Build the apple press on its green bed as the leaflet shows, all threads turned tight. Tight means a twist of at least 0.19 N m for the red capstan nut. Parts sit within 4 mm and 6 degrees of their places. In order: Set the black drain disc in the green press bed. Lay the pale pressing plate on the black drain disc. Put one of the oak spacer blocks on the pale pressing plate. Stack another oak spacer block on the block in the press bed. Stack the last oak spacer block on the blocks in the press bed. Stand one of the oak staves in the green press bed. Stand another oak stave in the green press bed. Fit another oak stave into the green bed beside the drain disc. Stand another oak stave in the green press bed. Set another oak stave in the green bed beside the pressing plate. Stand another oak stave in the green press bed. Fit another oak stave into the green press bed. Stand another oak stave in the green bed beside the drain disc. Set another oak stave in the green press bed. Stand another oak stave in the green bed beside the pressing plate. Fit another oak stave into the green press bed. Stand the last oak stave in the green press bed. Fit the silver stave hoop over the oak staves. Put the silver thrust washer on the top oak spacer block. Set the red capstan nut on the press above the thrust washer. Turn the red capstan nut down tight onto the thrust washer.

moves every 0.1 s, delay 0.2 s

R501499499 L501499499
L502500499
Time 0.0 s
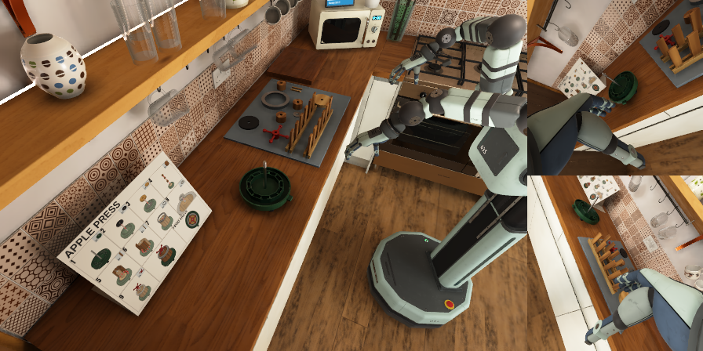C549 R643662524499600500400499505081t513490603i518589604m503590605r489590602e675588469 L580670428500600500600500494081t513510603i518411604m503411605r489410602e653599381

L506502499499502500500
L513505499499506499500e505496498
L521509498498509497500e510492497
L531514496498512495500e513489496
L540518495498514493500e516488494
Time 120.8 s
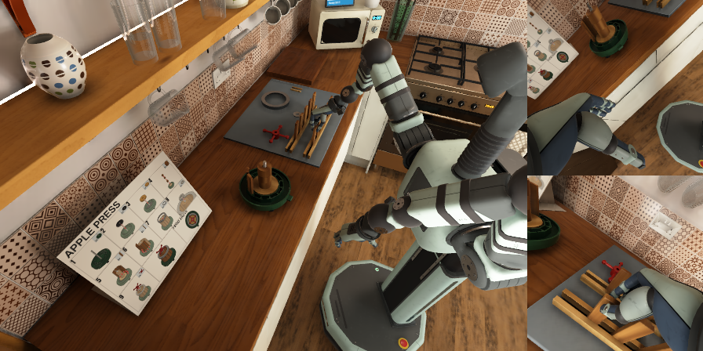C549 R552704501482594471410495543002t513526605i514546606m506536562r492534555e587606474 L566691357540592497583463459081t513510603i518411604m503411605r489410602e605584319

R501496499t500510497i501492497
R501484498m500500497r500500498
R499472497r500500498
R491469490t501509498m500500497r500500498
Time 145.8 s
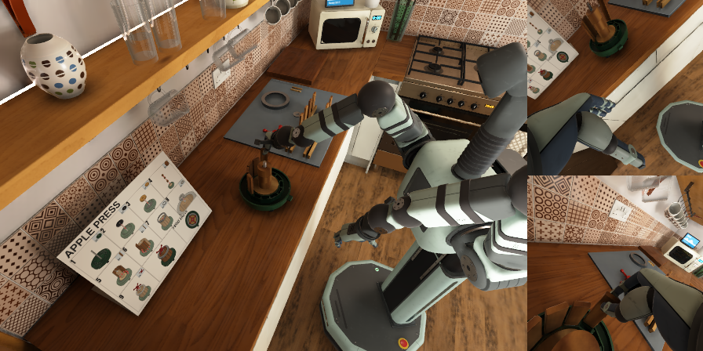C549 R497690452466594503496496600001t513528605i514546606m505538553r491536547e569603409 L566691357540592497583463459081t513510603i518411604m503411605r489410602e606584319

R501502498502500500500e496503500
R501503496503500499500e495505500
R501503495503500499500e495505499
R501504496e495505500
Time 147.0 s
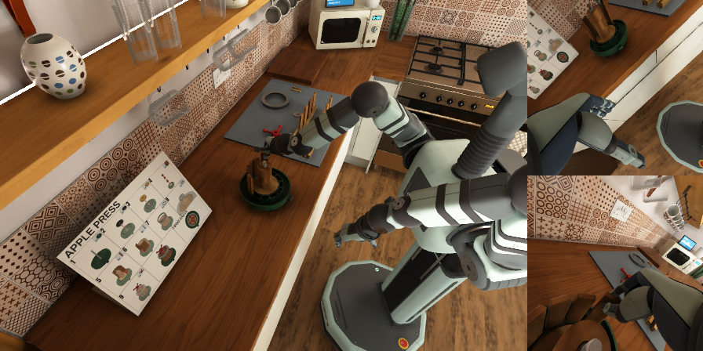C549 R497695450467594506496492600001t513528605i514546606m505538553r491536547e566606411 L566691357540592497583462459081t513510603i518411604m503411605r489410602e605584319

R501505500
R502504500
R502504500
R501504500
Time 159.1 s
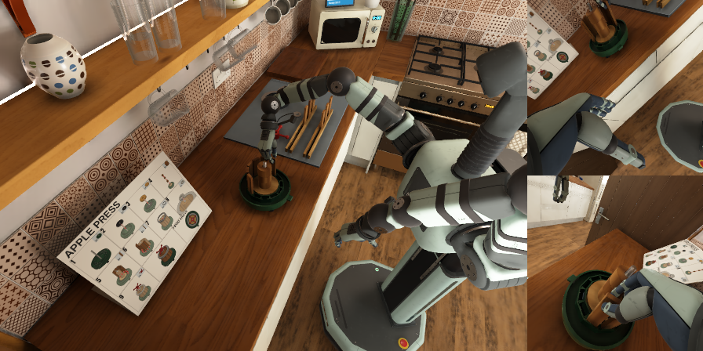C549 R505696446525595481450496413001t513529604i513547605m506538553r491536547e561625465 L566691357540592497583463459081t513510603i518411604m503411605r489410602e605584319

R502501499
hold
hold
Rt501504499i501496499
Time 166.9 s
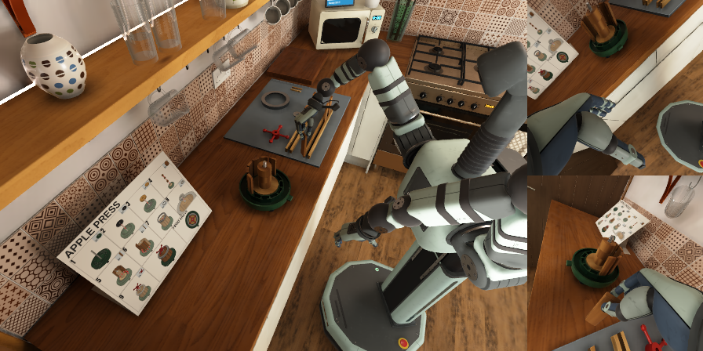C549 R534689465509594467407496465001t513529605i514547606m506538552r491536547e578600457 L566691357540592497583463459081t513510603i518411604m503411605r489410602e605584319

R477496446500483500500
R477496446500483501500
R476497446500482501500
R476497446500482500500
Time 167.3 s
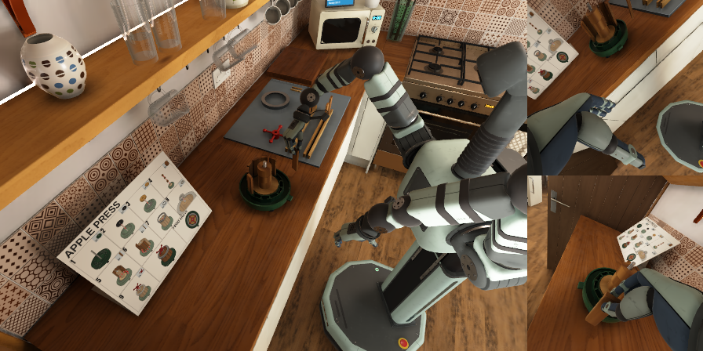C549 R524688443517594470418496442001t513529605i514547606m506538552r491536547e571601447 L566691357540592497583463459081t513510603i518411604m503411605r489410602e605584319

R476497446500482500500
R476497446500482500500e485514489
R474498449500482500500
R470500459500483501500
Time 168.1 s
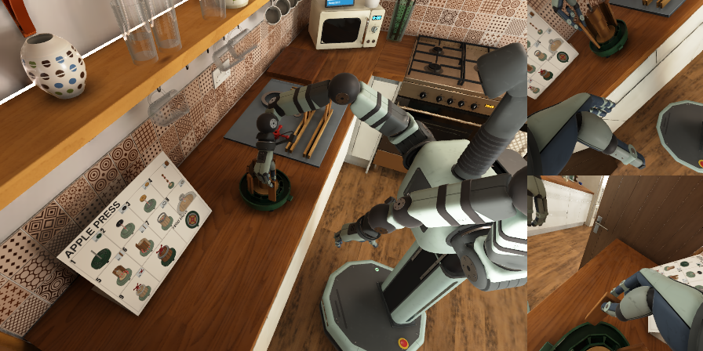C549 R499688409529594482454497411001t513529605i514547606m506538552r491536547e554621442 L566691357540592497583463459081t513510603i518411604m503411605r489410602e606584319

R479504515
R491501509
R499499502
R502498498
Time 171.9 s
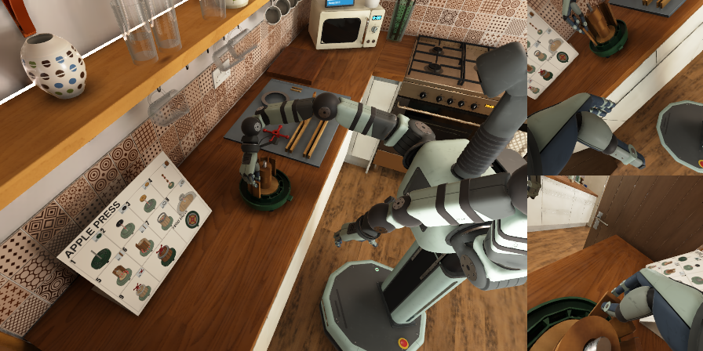C549 R490698418525595480457492410001t513530604i513547606m506538552r491536547e550639451 L566691357540592497583463459081t513510603i518411604m503411605r489410602e606584319

R502499499t500505499i501495499
Rt499500500i500499500
Rt500499500i500501500
R502500499
Rt500499500i500501500
R502498499i500501500
R502497499t500495499i499505499m500500501
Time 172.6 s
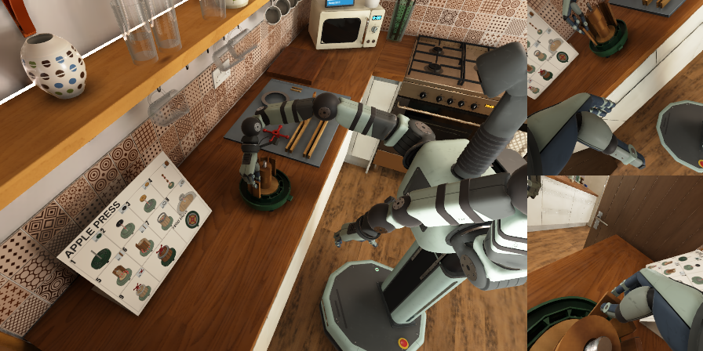C549 R490698418525595480457493410003t513528605i513549606m506538552r491536547e550639451 L566691357540592497583462459081t513510603i518411604m503411605r489410602e606584319

R502494499t500492499i499509499m500501503r500499504
R502482499500502500500t500492500i499509500m500499504
R503469499500505500500t500495500m500498506r500499504
R504458502500510500500m500499504r500499505
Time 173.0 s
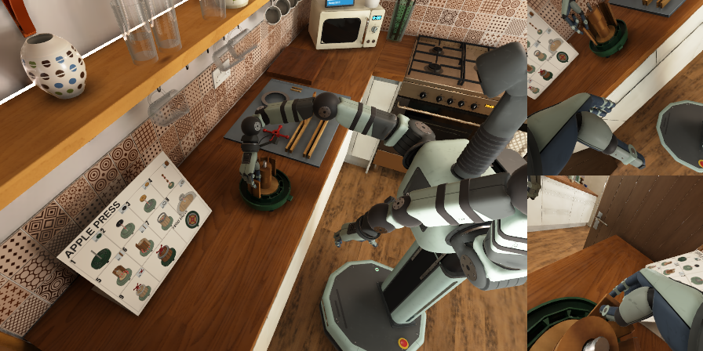C549 R489695418525595480456493411013t513521604i512556605m506538555r491535550e550638452 L566691357540592497583462459081t513510603i518411604m503411605r489410602e606584319

R506453507500514500500i500501500m499501503
R512459521500517500500m500500502
R519469535500518500500m500500502r500500502
R523478545500517499500
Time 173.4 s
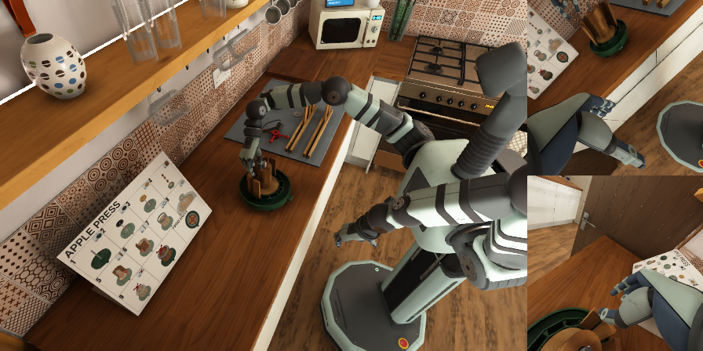C549 R491678422521595476440493420016t513519604i512559606m505538559r491534554e558619451 L566691357540592497583462459081t513510603i518411604m503411605r489410602e606584319

R524483549499516499500m500500502
R524485550500515500500
R524485549500515500500
R524486548500516499500
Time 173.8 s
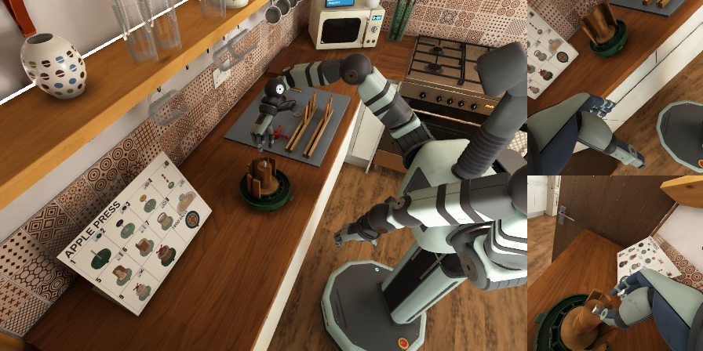C549 R501670442515594470423493436016t513519604i512559606m506537562r491534556e570606457 L566691357540592497583462459081t513510603i518411604m503411605r489410602e605584319

R525488548500516499500
R525491549500516499500
R525494549500516500500
R524499550500517500500
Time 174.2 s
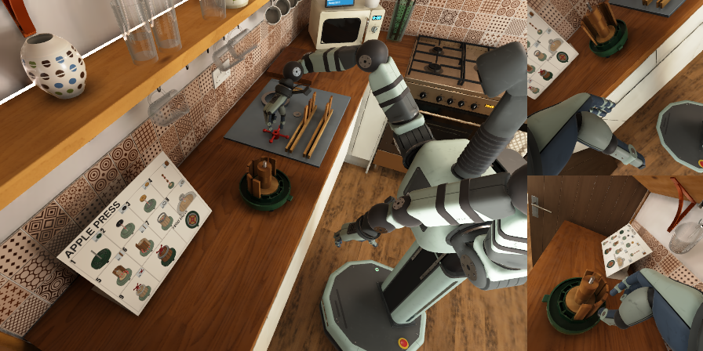C549 R510665462509594467411493456016t513519604i512559606m506537562r491534556e582601462 L566691357540592497583463459081t513510603i518411604m503411605r489410602e605584319

R524502549501517499500
R525506549501516499500e510502512
R524509548500516499500e506505512
R524514547500516500500e501509513
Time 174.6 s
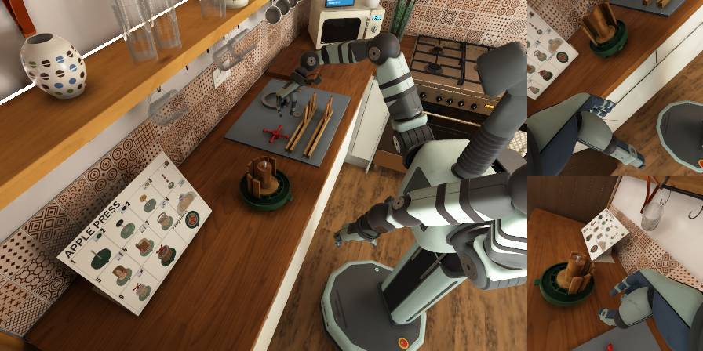C549 R520666484501594466403494479016t513519604i512559606m506537562r491534556e589599468 L566691357540592497583463459081t513510603i518411604m503411605r489410602e605584319

R523517547500516500500e500511513
R523520546500516499500
R522521544500516499500e502515517
R522523544501516500500e500518517
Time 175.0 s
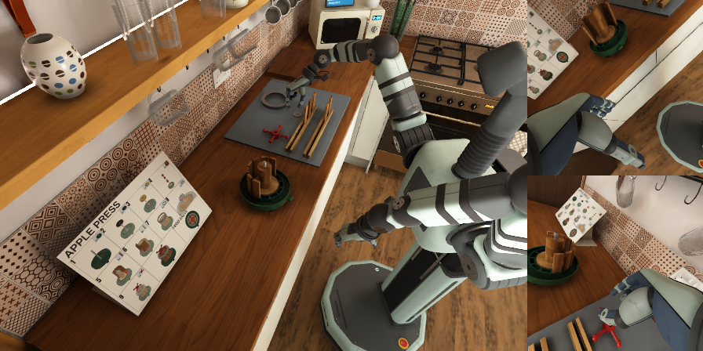C549 R529674504494594466400495502016t513519604i512559606m506537562r491534556e591604474 L566691357540592497583463459081t513510603i518411604m503411605r489410602e605584319

R522524544501516500500
R522524544500516499500
R522523543500515499500e504523521
R521523540501514500500e502523519
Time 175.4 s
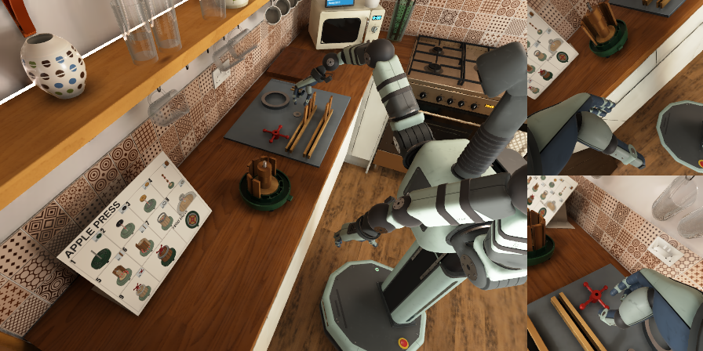C549 R538684523487594468403495525016t513519604i512559606m506537562r491534556e593611482 L566691357540592497583463459081t513510603i518411604m503411605r489410602e605584319

R518522535501513500500
R512519522500509500500
R506516511
R503509502
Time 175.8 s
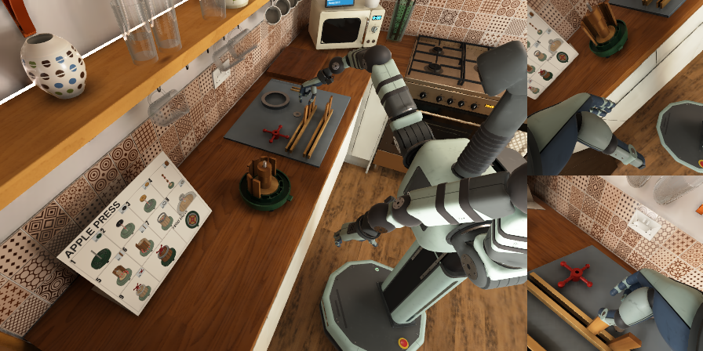C549 R545693537482594471409496542016t513519604i512559606m506537562r491534556e595619489 L566691357540592497583462459081t513510603i518411604m503411605r489410602e605584319

R502503499501501500500
hold
R501498499500500500500
hold
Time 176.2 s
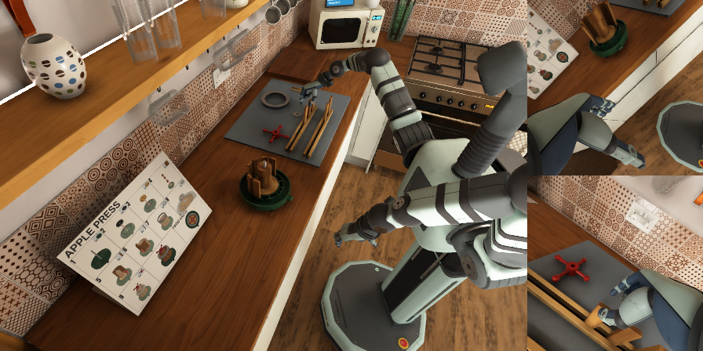C549 R545696538482594471410496543016t513519604i512559606m506537562r491534556e595621489 L566691357540592497583462459081t513510603i518411604m503411605r489410602e605584319

R501499499
hold
hold
R500498499
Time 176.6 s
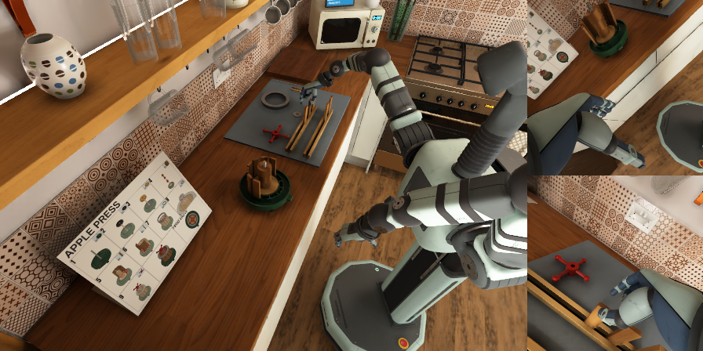C549 R545696538482594471410496543016t513519604i512559606m506537562r491534556e595621490 L566691357540592497583463459081t513510603i518411604m503411605r489410602e605584319

hold
R500499499
hold
hold
hold
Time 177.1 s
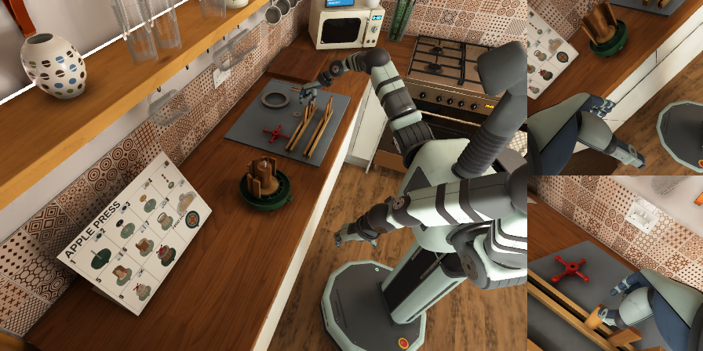C549 R545696538482594471410496543016t513519604i512559606m506537562r491534556e595621490 L566691357540592497583463459081t513510603i518411604m503411605r489410602e605584319

R502508499t500502501i500495500
R503516499t500504501i501494500
R503520500t500504500i501493499
R502517500t500506500i501493500
R501510500t500505500
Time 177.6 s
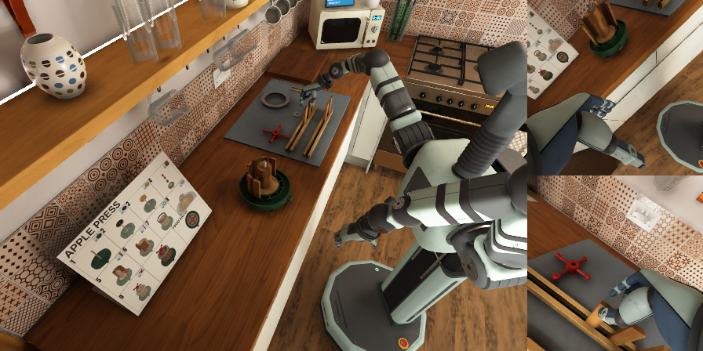C549 R545700538482594471410496543012t513521605i513555606m506537562r491534556e595624491 L566691357540592497583463459081t513510603i518411604m503411605r489410602e605584319

Rt500504500i500496500
Rt499505500i500494500
Rt499505500i500494500
Rt500506500i501494500
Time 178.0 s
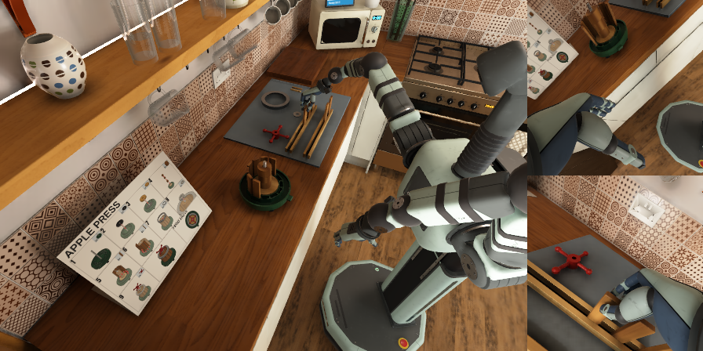C549 R545704539482594471410496543004t513527605i513549606m506537562r491534556e595626492 L566691357540592497583462459081t513510603i518411604m503411605r489410602e605584319

Rt501505499i501495498
Rt501509496i501491496m500500498r500500497
Rt501510496i501491496m500500497
R501496498t501512496i502488496
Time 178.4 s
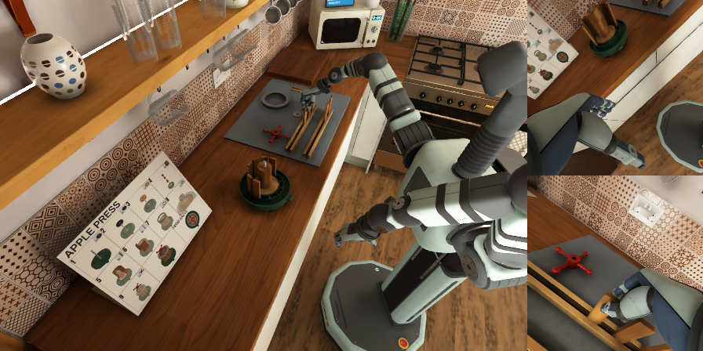C549 R545704539482594471410496543001t513528606i514547606m506537562r491534556e595626492 L566691357540592497583463459081t513510603i518411604m503411605r489410602e605584319

R502484498t501511497m500500497r500500498
R502471498r500500498
R502469499
R501475499m500500497r500500498
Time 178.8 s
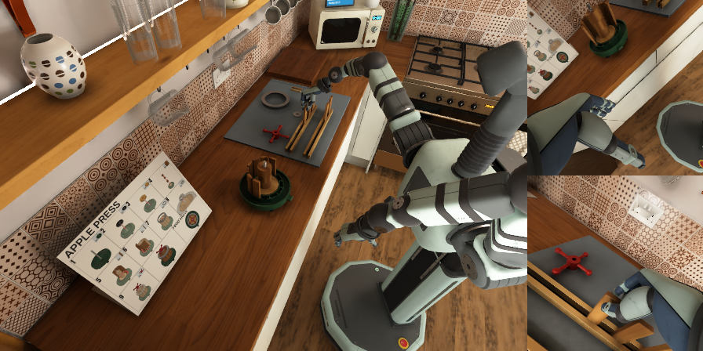C549 R545701539482594471410496543000t512529605i513546606m506537558r491534552e595623491 L566691357540592497583462459081t513510603i518411604m503411605r489410602e605584319

R501486499
Rr500501498
R501499499m500500498r500501498
hold
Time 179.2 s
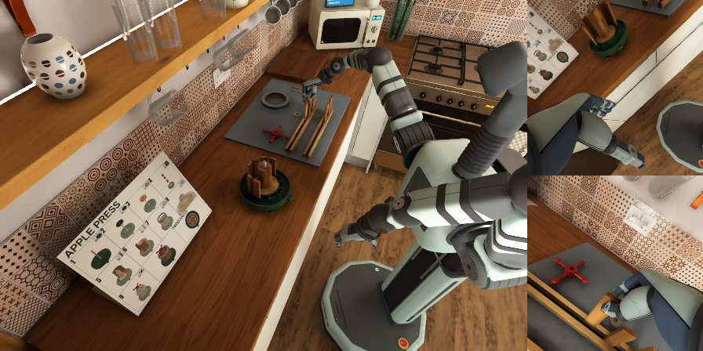C549 R545692539482594471410496543001t512529605i513546606m506537555r491534550e596620489 L566691357540592497583463459081t513510603i518411604m503411605r489410602e605584319

B500499501
Rm500501498r500501498 B501494510
B502485527
B504475546
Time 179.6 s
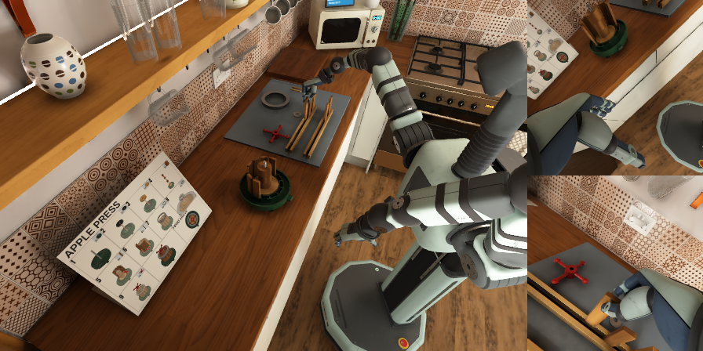C549 R545692539482594471409496542001t512528605i513546606m506537554r491535548e594620490 L566691357540592497583463459081t513510603i518411604m503411605r489410602e605584320

B506468559
B507466563
B507468559
B505474548
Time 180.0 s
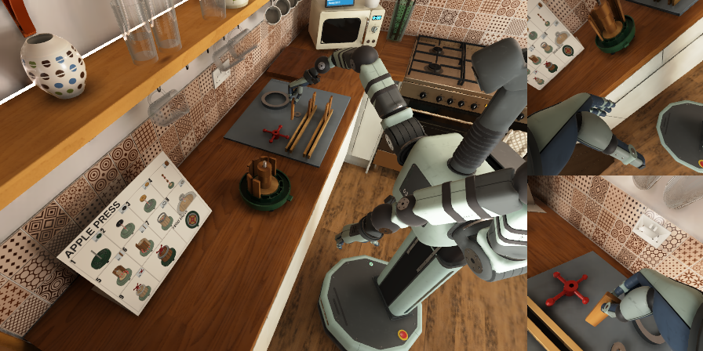C549 R521692534486594469405496530001t512528605i513546606m506538552r491536547e574620493 L566691358540592503588463471081t513510603i518411604m503411605r489410602e611584327

B503483531
hold
hold
hold
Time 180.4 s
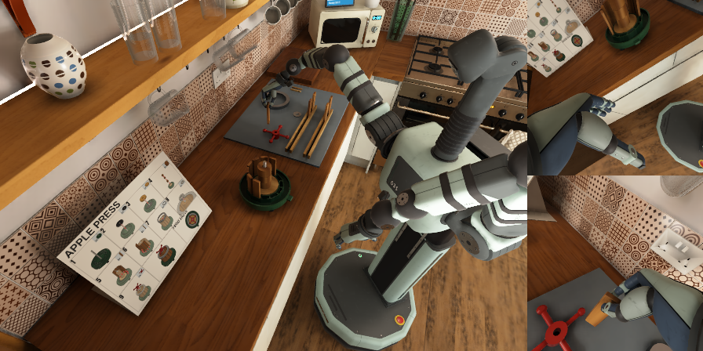C549 R499693529490594467402496518001t512528605i513546606m506538552r491536547e561619493 L565691359540592508591462482081t513510603i518411604m503411605r489410602e614584331

hold
hold
hold
hold
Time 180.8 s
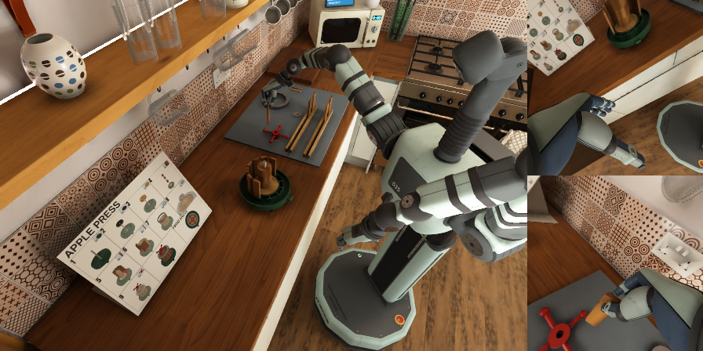C549 R501692528490594467402496518001t512528605i513546606m506538552r491536547e561620493 L567691358539592508591463482081t513510603i518411604m503411605r489410602e614584331

hold
hold
hold
R508494486500494500500
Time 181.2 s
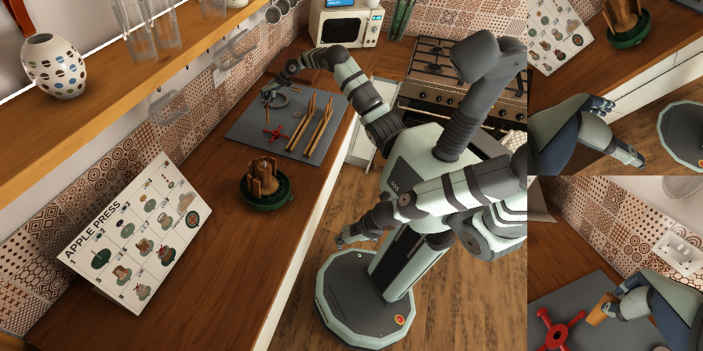C549 R500692528490594467402496518001t512528605i513546606m506538552r491536547e561620493 L566691358539592508591462482081t513510603i518411604m503411605r489410602e614584331

R515490472500488500500t503511497
R522485461500484500500
R525483456500482500500
R526482453499480500500e505477482
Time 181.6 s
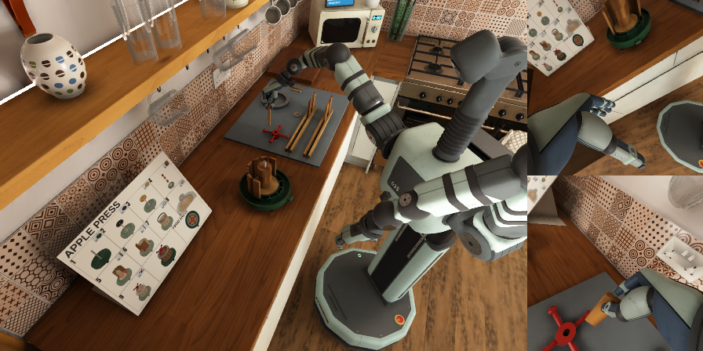C549 R504690521494594467400496507001t513528605i514546606m506538552r491536547e561614489 L566691358539592507591462482081t513510603i518411604m503411605r489410602e614584331

R526483453499480500500e508477482
R525483454499480500500e512476482
R524484454500480500500e510478480
R521485453500480500500e511479480
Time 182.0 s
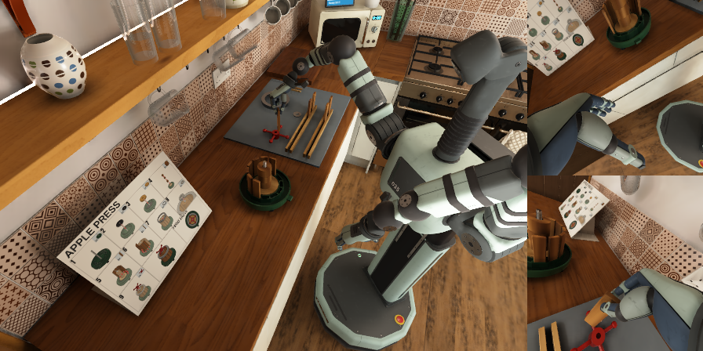C549 R514683502502594466402495480001t514528605i514546606m506538552r491536547e563604480 L566691358539592508591462482081t513510603i518411604m503411605r489410602e614584331

R518487452499480499500e507482479
R514489452499480499500e502486478
R510492453500480500500t501512497i502490497e503488480
R506495453500480500500e501491480
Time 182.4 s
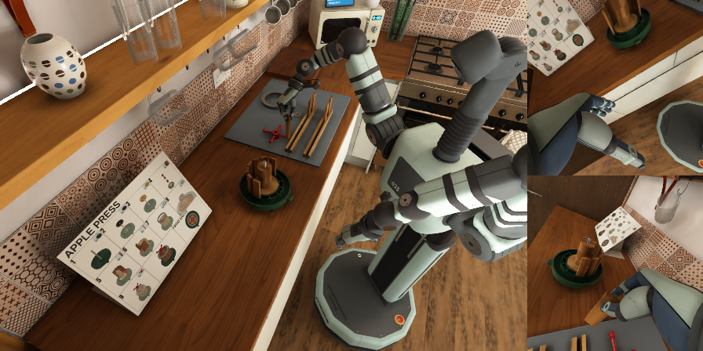C549 R522678482512594468412496453001t514528605i514546606m506538552r491536547e566596471 L566691358539592508591463482081t513510603i518411604m503411605r489410602e614584332

R503496453500480500500
R499499453500481500500
R494502453499481500500i501488496
R490505453499481500500e488503488
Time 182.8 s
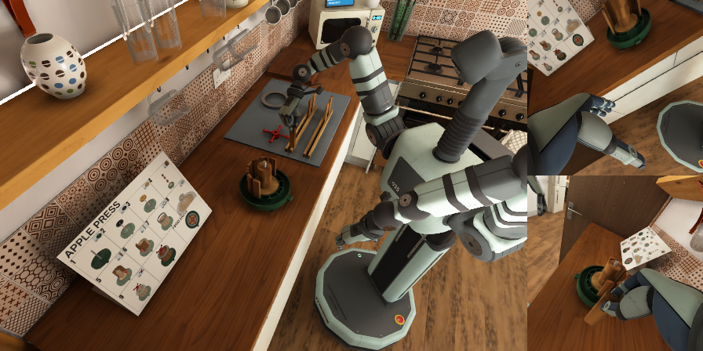C549 R524676463521594474429496430001t514529605i514547607m506538552r491536547e564593461 L566691358539592508591463482081t513510603i518411604m503411605r489410602e614584332

R487507453500480500500e487505490
R483508453500480500500
R480510452500481500500
R477512451500481500500
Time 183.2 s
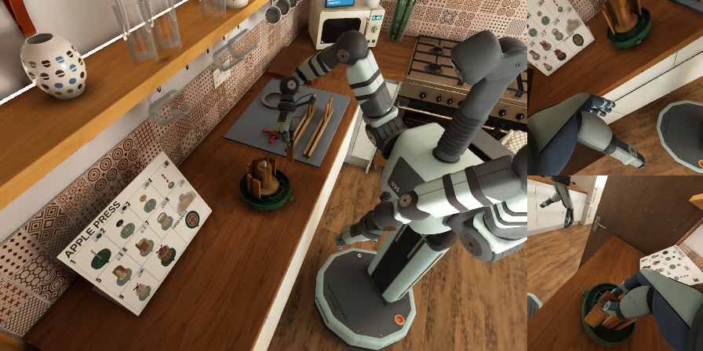C549 R519678443528594480452496412001t514529605i513547606m506538552r491536547e558595456 L566691358539592508591463482081t513510603i518411604m503411605r489410602e614584332

R476513451500481500500e472522491
R476513452500481500500e471526493
R477512454499481501500
R479512461499482501500
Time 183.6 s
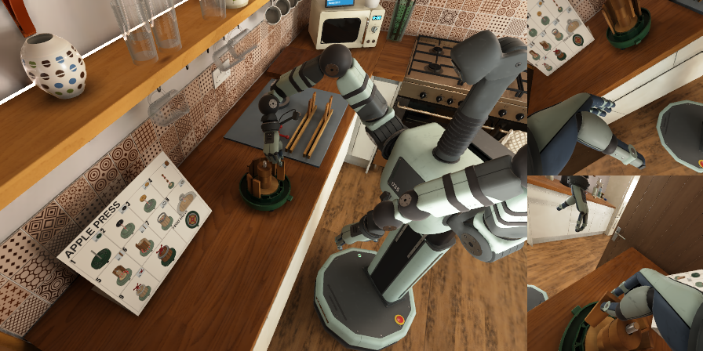C549 R509684424533594489478497403001t514529605i513547606m506538552r491536547e546604451 L566691358539592508591462482081t513510603i518411604m503411605r489410602e614584332

R482512472500484501500
R488509493500490500500t500511497
R495505509500496500500
R501501511
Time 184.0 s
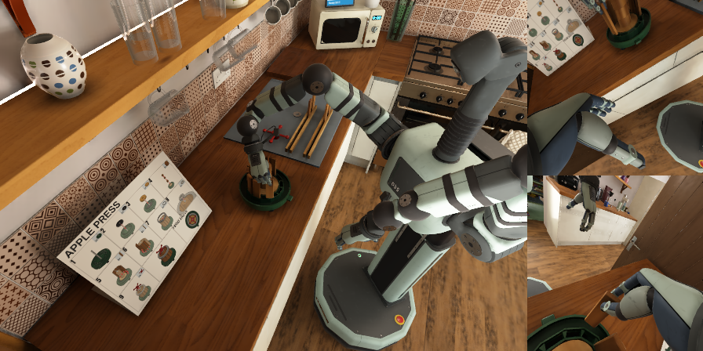C549 R500689410534594497502496400001t514529605i513547606m506538552r491536547e536617449 L566691358539592508591463482081t513510603i518411604m503411605r489410602e614584332

R503499505
hold
hold
hold
